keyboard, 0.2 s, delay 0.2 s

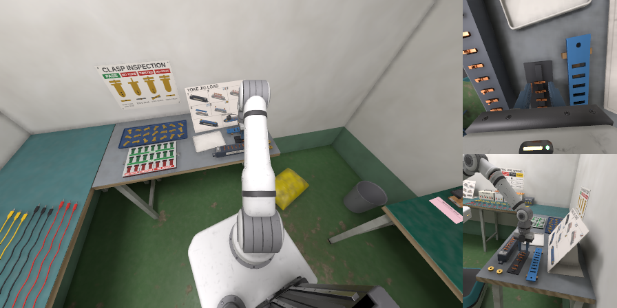R 70 722 762, -1 100 0, -14 0 99, 35. Camera 766, 0 77 64, 100 0 0

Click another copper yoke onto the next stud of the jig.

> a1 f8
